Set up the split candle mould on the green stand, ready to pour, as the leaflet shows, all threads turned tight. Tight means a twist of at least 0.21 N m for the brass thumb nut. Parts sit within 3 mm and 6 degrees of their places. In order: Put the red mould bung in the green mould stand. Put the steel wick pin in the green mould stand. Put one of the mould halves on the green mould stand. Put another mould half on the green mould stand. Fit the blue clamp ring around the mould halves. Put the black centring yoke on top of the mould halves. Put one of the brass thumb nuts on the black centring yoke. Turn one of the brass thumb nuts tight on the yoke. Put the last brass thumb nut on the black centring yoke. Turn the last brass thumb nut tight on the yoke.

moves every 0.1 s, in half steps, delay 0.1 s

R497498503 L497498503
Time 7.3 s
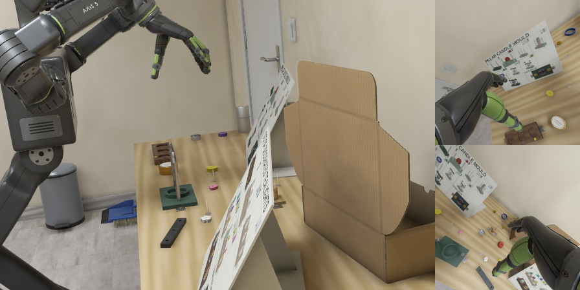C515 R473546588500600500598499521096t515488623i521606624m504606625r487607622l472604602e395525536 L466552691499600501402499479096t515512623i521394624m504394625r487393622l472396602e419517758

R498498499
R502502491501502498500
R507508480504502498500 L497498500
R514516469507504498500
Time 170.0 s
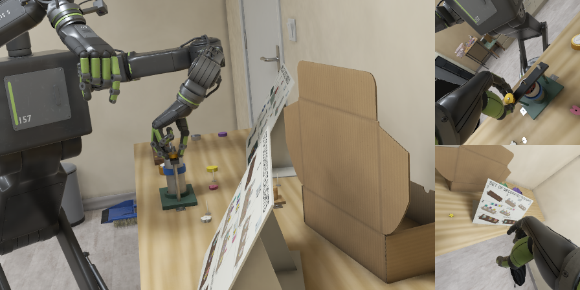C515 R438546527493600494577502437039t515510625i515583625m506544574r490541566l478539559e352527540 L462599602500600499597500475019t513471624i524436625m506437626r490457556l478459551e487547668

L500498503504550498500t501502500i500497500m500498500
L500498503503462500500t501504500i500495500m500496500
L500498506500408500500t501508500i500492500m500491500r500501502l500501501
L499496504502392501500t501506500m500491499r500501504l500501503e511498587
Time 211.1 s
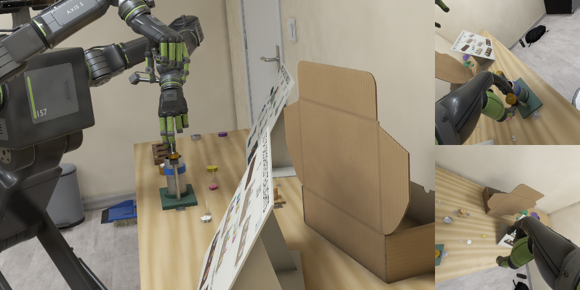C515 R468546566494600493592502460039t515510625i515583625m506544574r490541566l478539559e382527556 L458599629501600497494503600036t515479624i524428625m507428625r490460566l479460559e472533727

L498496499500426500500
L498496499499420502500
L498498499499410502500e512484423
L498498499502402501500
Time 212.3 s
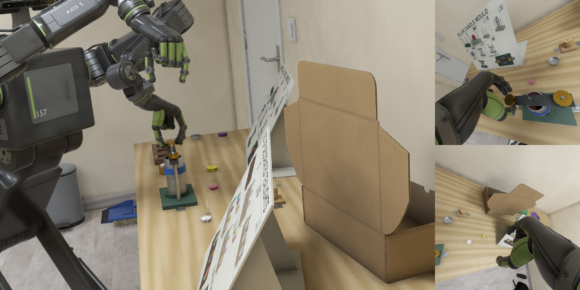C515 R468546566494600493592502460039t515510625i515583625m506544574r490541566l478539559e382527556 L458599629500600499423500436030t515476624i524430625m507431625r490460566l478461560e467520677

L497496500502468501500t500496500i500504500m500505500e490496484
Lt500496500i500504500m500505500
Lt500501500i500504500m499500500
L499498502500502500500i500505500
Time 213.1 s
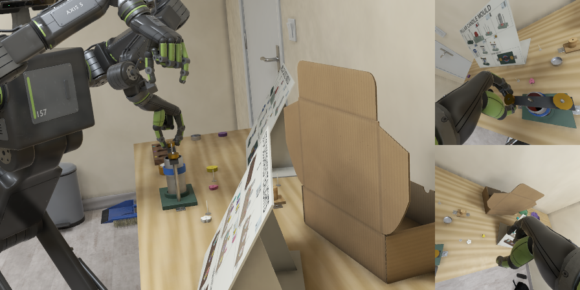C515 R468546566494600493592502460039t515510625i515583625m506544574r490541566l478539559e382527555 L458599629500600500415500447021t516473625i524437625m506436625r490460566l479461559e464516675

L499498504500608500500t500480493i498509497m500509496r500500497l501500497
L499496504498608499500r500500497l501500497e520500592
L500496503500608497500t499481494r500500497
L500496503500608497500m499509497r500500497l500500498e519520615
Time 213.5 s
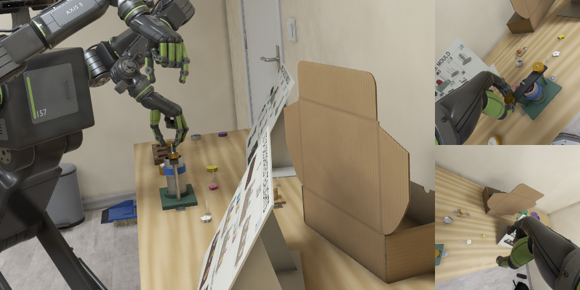C515 R468546566494600493592502460039t515510625i515583625m506544574r490541566l478539559e382527555 L458599628499600500404499526019t517471624i523437625m506436625r490460562l479461556e468514691

L502496504498604499500r500499497l500500498
L502496504500598500500e504524602
L502496504500588500500t498482494r500499497l500499498e492506573
L502496504498570499500e489494543
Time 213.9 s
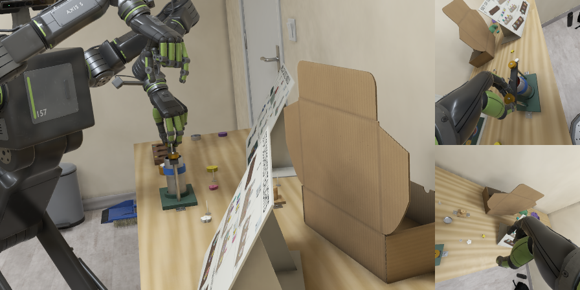C515 R468546566494600493592502460039t515510625i515583625m506544574r490541566l478539559e382527556 L458599629499600501449499586019t517470624i523437625m506436625r490459559l479461553e470518714

L503496503498556499500
L503496503500552500500i499510497m500510496r500499499l500499499
L504496501499550502500e504518517
L504496501497550500500e515550519
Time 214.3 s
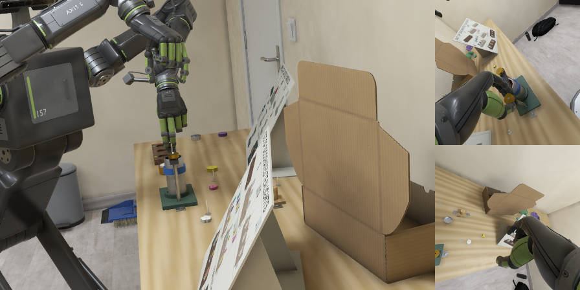C515 R468546566494600493592502460039t515510625i515583625m506544574r490541566l478539559e382527555 L458599629500600501492499600019t516470624i524437625m506436625r490458557l478459552e468517720

L504496501498552499500t497482494r499499499l500499499e522568517
L504496501500554500500e523572510
L504496501500560500500e524582500
L504496501500576500500e526588480
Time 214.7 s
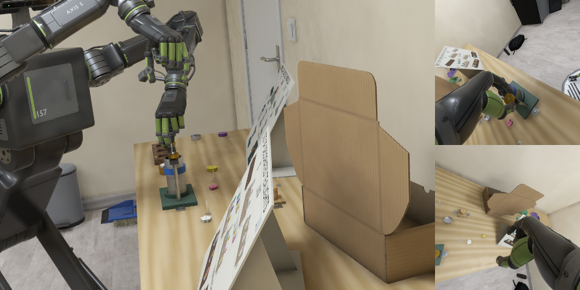C515 R468546566494600493592502460039t515510625i515583625m506544574r490541566l478539559e382527556 L458599629500600501532499595019t516470624i524437625m506436625r489457556l478458551e472530724

L506496500500590500500
L506498500500598500500
L503498500500604500500t498483495i498509497m500512495r500499500
L501498498500608500500
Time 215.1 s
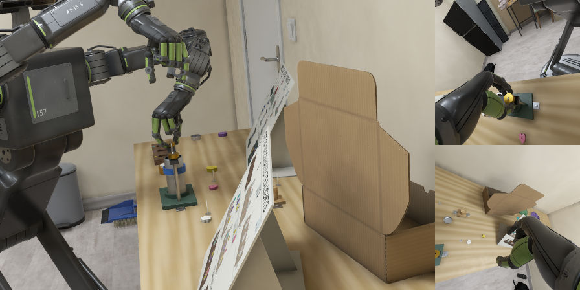C515 R468546566494600493592502460039t515510625i515583625m506544574r490541566l478539559e382527556 L458599629501600500585499552019t515470624i524437625m506435625r489457556l478458551e477543715

L501498498500608500500t499487496i499507498m500509496e502504395
L501498498501610498500t500495499i500502500m500503499r500501500
L500496497501594498500t500501500i500499500m500499500
L498498499503516500500t500503500i500497500m500497500e497500479
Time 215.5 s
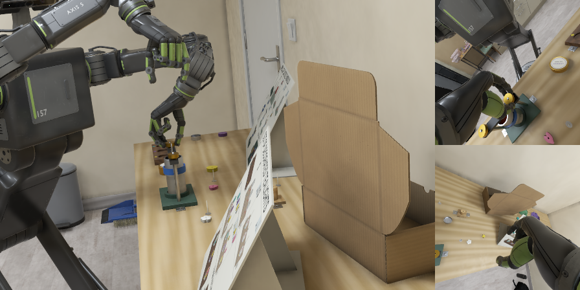C515 R468546566494600493592502460039t515510625i515583625m506544574r490541566l478539559e382527556 L458599629500600499597499474020t515471624i524436625m506435625r490457556l478458551e478546695

L499498502502436501500t500505500i500495500m499495500
L499498504500400500500t500507500i500493500m500493500r500501504l501502504e507500583
L499496504500392500500i499493500m500495500l500501503
L499496502499390502500t500503500i500497500m500498500r500501507l501502506e495490594
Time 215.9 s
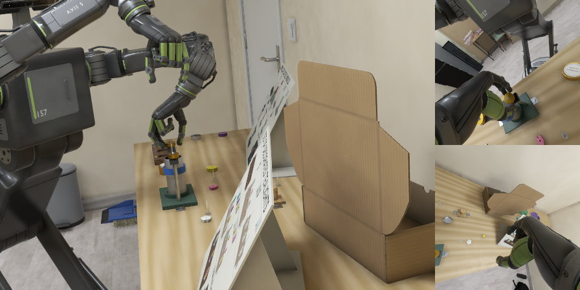C515 R468546566494600493592502460039t515510625i515583625m506544574r490541566l478539559e382527555 L458599629501600500598499518033t515477624i524429625m506428625r490459558l478459553e478546701

L497498500499392502500r500501505l500501503
L497496500499400502500m500501500r500501505l500500503e485478575
L496496499499408502500r500500502l500500502e482462556
L496496499499418502500r500500502
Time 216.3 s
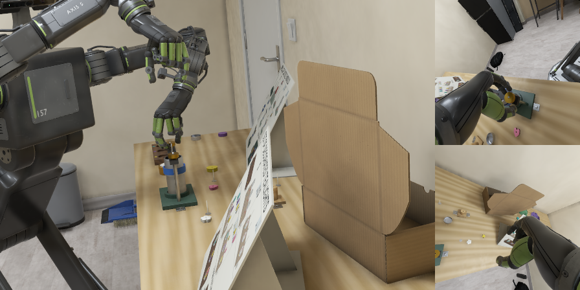C515 R468546566494600493592502460039t515510625i515583625m506544574r490541566l478539559e382527555 L458599629500600501556499583036t515478624i524428625m506428625r490460565l478460557e476542720

L497498500499426502500
L497498500500432500500l501500501
L496498499500432500500e497488500
L496498499500430500500
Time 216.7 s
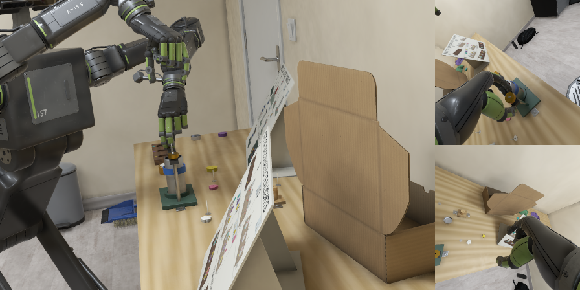C515 R468546566494600493592502460039t515510625i515583625m506544574r490541566l478539559e382527556 L458599629500600501504499600036t515478624i524428625m506428625r490460566l479461559e473535726

L497498500500428500500
L498496499498424499500
L497498497498416499500
L497498497499408502500e510482416
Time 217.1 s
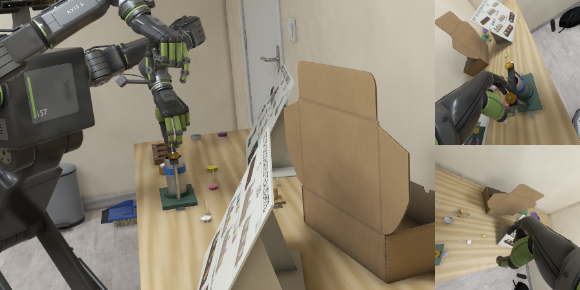C515 R468546566494600493592502460039t515510625i515583625m506544574r490541566l478539559e382527556 L458599629500600500450500587036t515478624i524428625m506428625r490460566l479460559e474534722

L497498497499400502500
L498498499502394501500e498478381
L498500499503390500500
L497498500503392500500e483488389
